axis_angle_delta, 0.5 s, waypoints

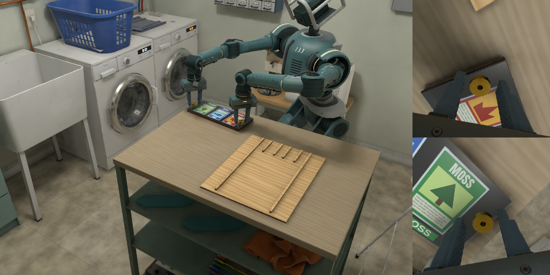R 604 -38 41, -1 -1 -100, 100 3 -1, 40. L 450 191 40, 0 0 -100, 100 -3 0, 40. Base. Camera 1043 1543 875, -25 -81 -53, -95 30 1

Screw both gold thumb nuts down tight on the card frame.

right position: 0.0 0.0 0.0; rotation: 0.01 0.00 1.00 60.7
left position: 0.0 0.0 0.0; rotation: 0.02 0.00 1.00 18.3
base: 0.0 0.0 0.0
